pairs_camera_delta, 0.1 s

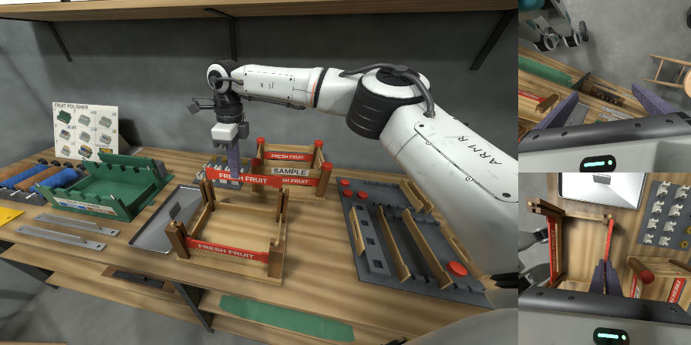R -72 0 529, 0 80 60, 20 -59 78, 5. L -463 136 199, 0 80 60, -94 20 -27, 128. Base. Camera 525, 0 -80 -60

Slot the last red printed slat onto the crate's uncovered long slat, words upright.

R: position x=+0 y=+4 z=+2 grip=-5 | base forward=+0 left=+0 turn_left=+0.0
